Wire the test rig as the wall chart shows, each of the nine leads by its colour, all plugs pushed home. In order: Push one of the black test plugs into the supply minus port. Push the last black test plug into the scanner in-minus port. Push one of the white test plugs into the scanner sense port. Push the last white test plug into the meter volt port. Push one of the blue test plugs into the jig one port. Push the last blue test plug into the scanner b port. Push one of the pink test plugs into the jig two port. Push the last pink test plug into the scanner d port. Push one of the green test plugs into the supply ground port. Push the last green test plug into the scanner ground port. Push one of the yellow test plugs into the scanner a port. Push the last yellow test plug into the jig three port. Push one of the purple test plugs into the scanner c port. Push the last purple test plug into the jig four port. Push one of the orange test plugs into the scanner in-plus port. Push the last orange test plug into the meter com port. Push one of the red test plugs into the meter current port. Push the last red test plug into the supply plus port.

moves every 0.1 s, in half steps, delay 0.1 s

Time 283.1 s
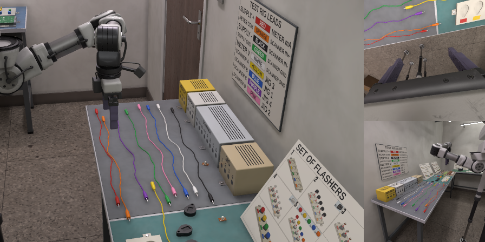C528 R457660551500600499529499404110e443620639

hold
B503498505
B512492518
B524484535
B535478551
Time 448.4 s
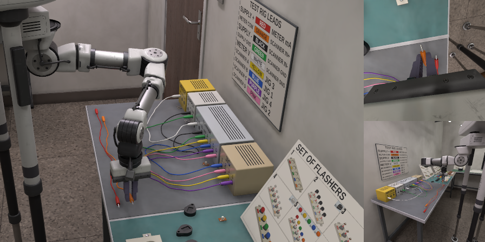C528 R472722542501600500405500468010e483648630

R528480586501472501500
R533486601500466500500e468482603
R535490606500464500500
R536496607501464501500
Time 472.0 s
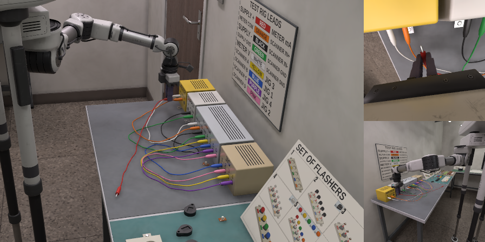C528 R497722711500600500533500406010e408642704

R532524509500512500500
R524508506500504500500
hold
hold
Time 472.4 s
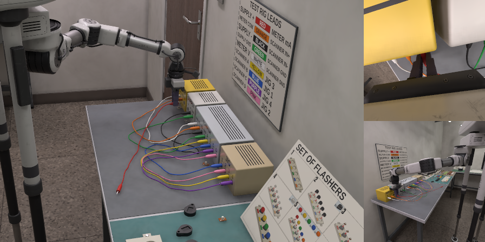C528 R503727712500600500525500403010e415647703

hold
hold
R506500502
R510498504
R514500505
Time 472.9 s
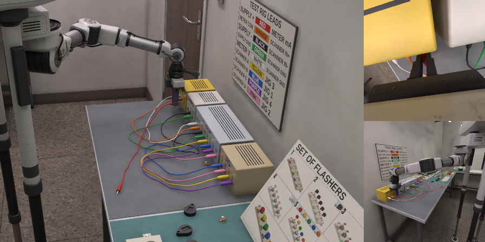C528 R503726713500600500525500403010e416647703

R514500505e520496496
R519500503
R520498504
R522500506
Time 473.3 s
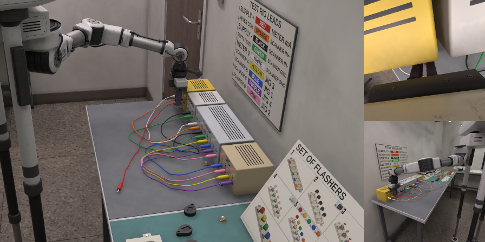C528 R506726713500600500525500403010e419646702

R526500507
R523500507
R526500507
hold
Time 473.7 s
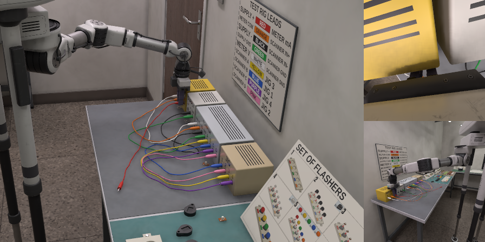C528 R508726714498600499525500403010e423647700

hold
R507500504
R500500500
R497500500
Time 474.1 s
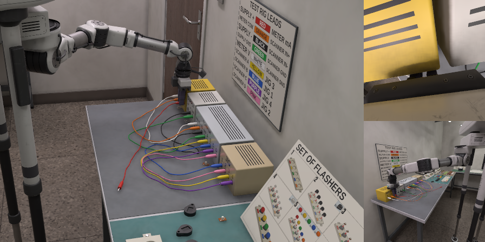C528 R509726714498600499525500403010e423647700

R499500499500502497500
hold
hold
R499498499500500500510
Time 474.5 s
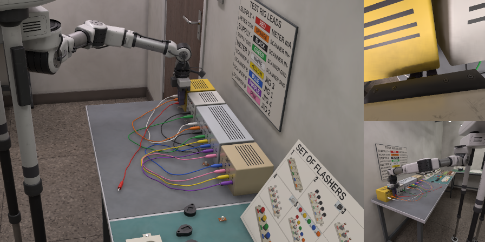C528 R509726714500600500525500403010e422647701

R499498499500500500509
hold
hold
hold
hold
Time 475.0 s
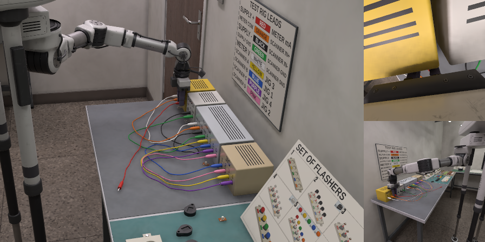C528 R509726714500600500525500403019e422647701

R499498501
R494478500500502500500
R490458496500504500500e489472506
R481458494500510500500e479470508
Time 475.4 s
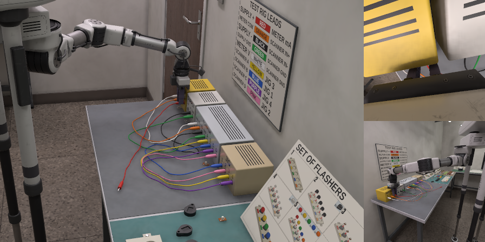C528 R508725714500600500524500403019e421647701

R474472487500518500500e468478509
R466482472500528500500e461482511
R462486453500534500500
R463492427500536500500
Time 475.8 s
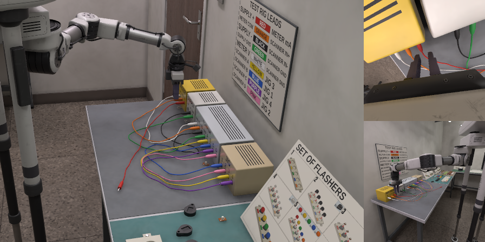C528 R502717710501600500508500400019e415641703

R468494410500538500500
R467500399499538501500e480492504
R468502397499538501500
R469502396499538501500
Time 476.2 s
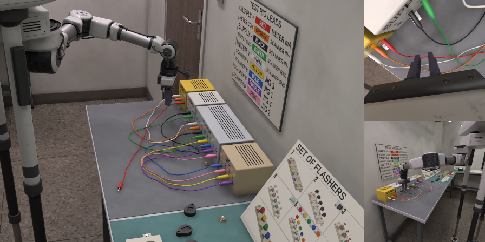C528 R495716691501600500481500402019e408639704

R468504397500540500500
R468500397500540500500e507488498
R468500397499538501500e515484498
R469500396499538501500
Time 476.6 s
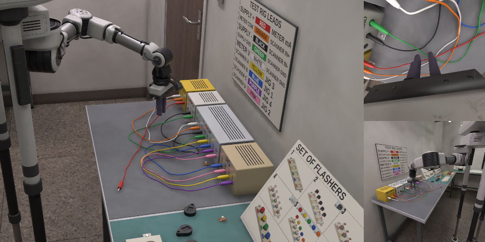C528 R489717669501600500454501411019e407638705

R470500398499538501500
R468502397500538500500
R468502397500540500500
R468500397499540501500e553500485
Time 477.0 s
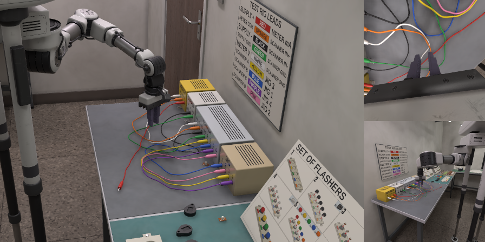C528 R482717647501600500431501428019e413638703

R470500398499538501500e563496481
R470500398500538500500
R468500397500538500500
R468502397499538501500
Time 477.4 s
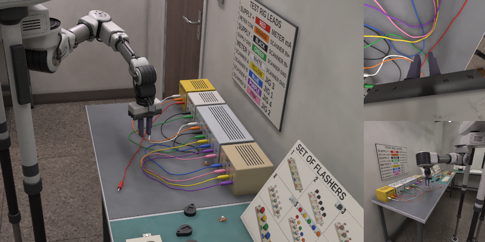C528 R476717625500600500413501450019e426638700

R468502397499538501500
R471500397499540499500e590508446
R471500397499540499500
R468500397500538500500
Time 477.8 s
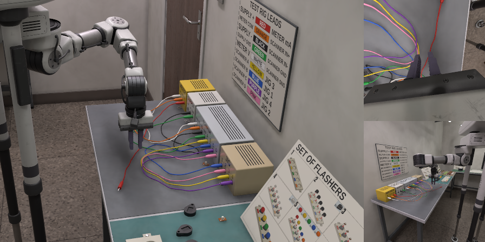C528 R469717603500600500403500477019e444641690

R470500398500538500500
R471500403500538500500
R473500410499534501500
R479500430499526501500e551504430
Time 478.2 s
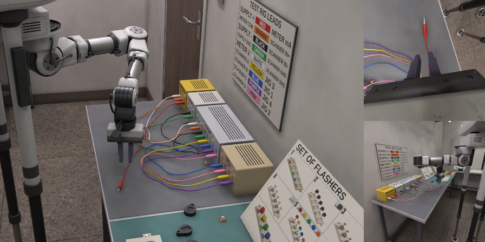C528 R463717582500600500400500505019e463644673

R487500454500518500500
R493500478
hold
R500500500
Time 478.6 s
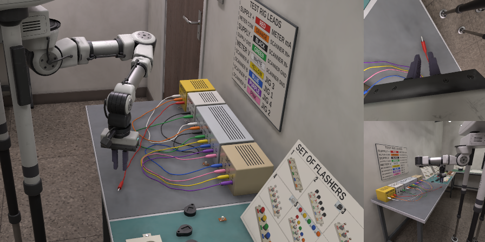C528 R461717573500600501401500516019e471644662

hold
R500502500
R500516500
R501532499
R500548497497500500500
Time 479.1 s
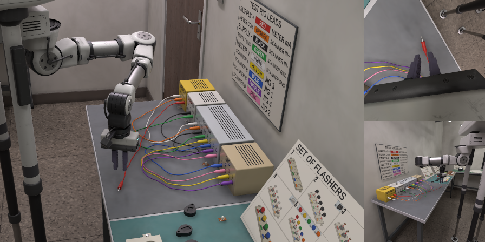C528 R461718573500600500401500515019e471645662

R500558497
R499558499
R500550500
R500538500
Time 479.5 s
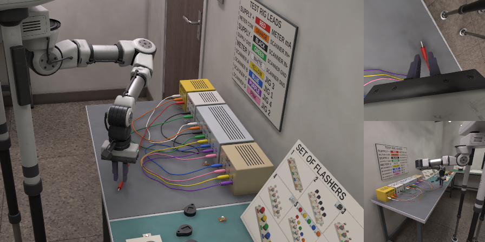C528 R461730573500600499401500516019e471652661

R500524500
R500512500
hold
hold
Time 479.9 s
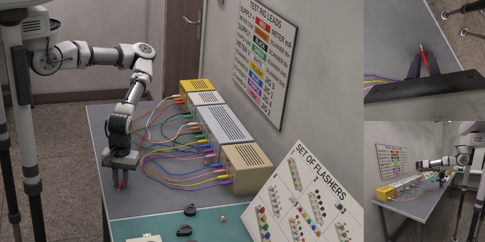C528 R461735573500600499401500516019e470655661

R500504500500500500481
hold
hold
hold
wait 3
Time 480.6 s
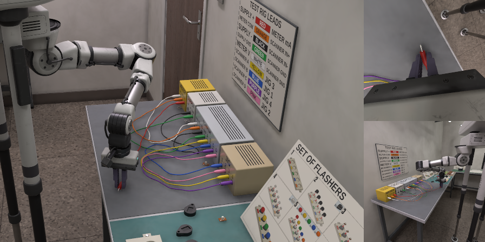C528 R461735573500600499401500516010e470655661

hold
R501492501e503486500
R501470501
R503446508500496500500
R509434526500490500500
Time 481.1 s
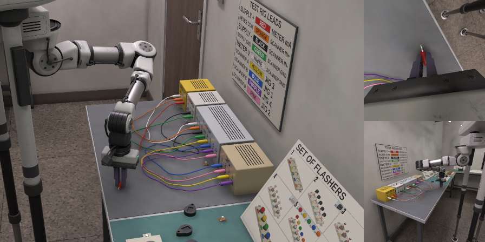C528 R461732573500600499401500516010e471653661

R514442542500482500500
R516460551500478500500
R519474563501474501500
R525480578501468501500
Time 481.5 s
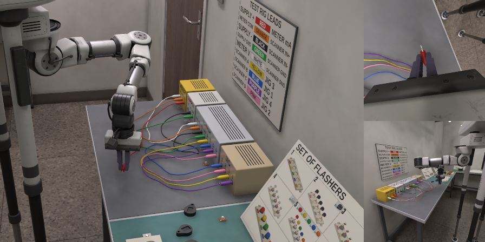C528 R463721579500600499400500506010e465646670

R528486589500462500500e424474580
R530492593500462500500
R530496593500462500500
R531498592500460500500
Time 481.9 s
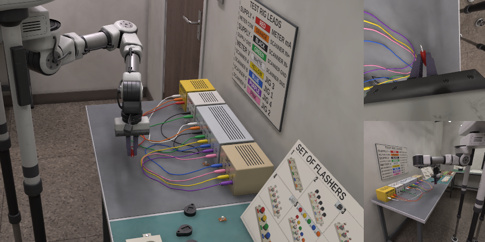C528 R469717599500600499402500479010e450641686

R530500593500460500500
R530500593501462501500
R530500593503462500500e433488534
R531500592501462499500
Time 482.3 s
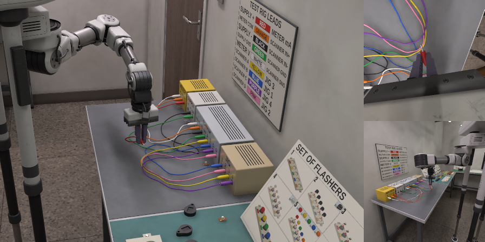C528 R475717618500600499412499452010e433640697

R531500592500462500500
R530502593500460500500
R530500593500460500500
R530500593501462499500
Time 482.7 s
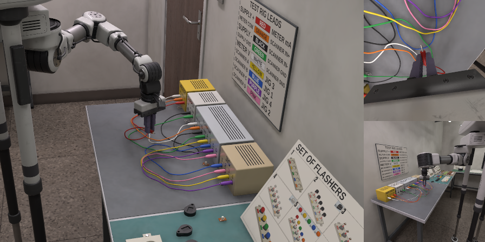C528 R481717638500600499430499429010e419639702

R531500592501462499500
R530500593500462500500
R530500593500460500500
R530500593501460501500
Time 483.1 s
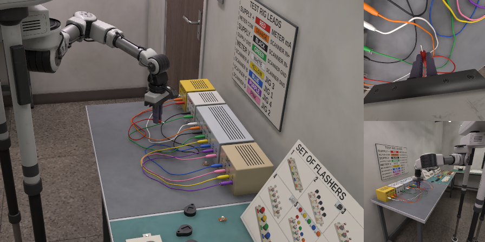C528 R487717658501600499452499412010e411640704

R530500593503462500500
R531500592501462499500
R531500592500462500500e504484501
R531500592500462500500e508482499
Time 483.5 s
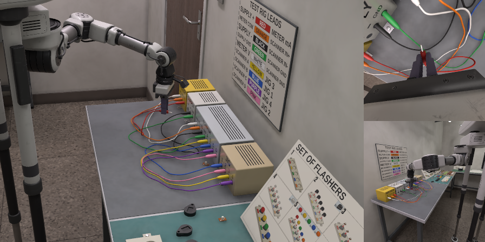C528 R493717677501600500479500402010e408642704

R529506579501462499500e514496499
R528522559501462499500
R525534538500464500500
R524542518500468500500
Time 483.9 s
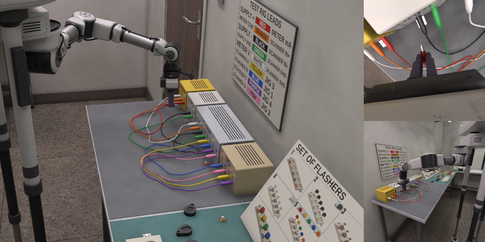C528 R499719694501600500508500400010e411641704

R525536508501476499500
R529520507501488499500
R524506506500496500500
hold
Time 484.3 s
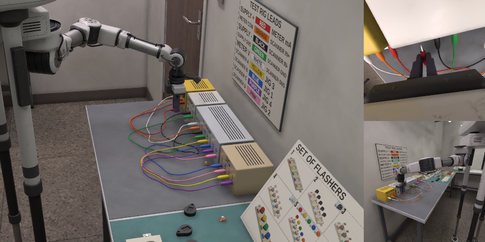C528 R505726697501600500525500403010e417646702

hold
hold
hold
R506500502
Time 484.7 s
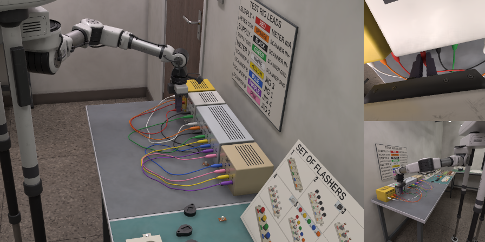C528 R506726697501600500525500403010e418647702

R513500503
R516500503
R516500503
R517500505e518494495
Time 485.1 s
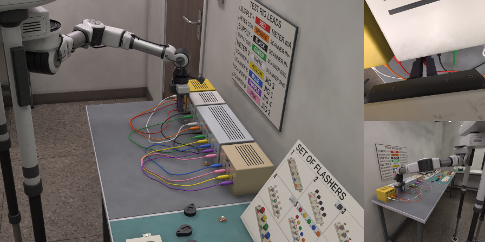C528 R508726698501600500525500403010e420647701

R520500504501500499500
R524500506
R526500507
R523500507
